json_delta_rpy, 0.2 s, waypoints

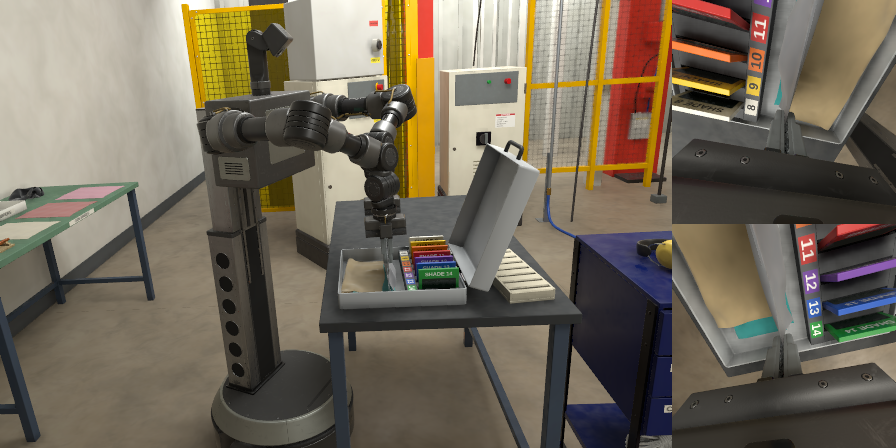R 548 -178 121, 4 2 -100, 91 42 4, 2. L 463 5 122, 3 2 -100, -91 -42 -4, 2. Base. Camera 1057 -1414 662, -45 84 -31, 89 46 -6

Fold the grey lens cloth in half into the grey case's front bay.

{"right": {"position": {"x": -14.4, "y": -7.2, "z": -6.4}, "rotation": {"roll": 0.7, "pitch": -1.3, "yaw": -0.3}, "grip": 0.00}, "left": {"position": {"x": -14.6, "y": -6.1, "z": -6.7}, "rotation": {"roll": 0.6, "pitch": -1.7, "yaw": 0.0}, "grip": 0.00}, "base": {"forward": -0.1, "left": 0.0, "turn_left": 0.0}}
